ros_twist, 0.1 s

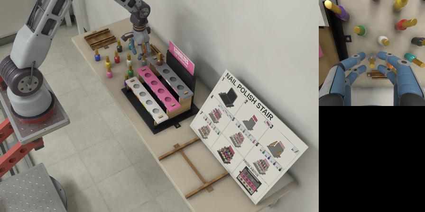R 805 53 83, -1 0 -100, 2 100 0, 26, tips 18 -21 146, 18 21 147, -18 22 146, -18 -22 146. Base. Camera 186 -1072 1215, 35 54 -77, 84 -54 1

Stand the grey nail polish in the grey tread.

twist: {linear: {x: 0.001, y: 0.000, z: -0.044}, angular: {x: 0.00, y: 0.00, z: 0.00}}
gripper: {position: 0.019}
thumb: {thumb_x: 0.000, thumb_y: 0.022, thumb_z: 0.000}
index: {index_x: 0.000, index_y: -0.027, index_z: 0.000}
middle: {middle_x: 0.000, middle_y: -0.019, middle_z: 0.000}
ring: {ring_x: 0.000, ring_y: 0.019, ring_z: 0.000}
cmd_vel: {linear: {x: 0.000, y: 0.000}, angular: {z: 0.00}}
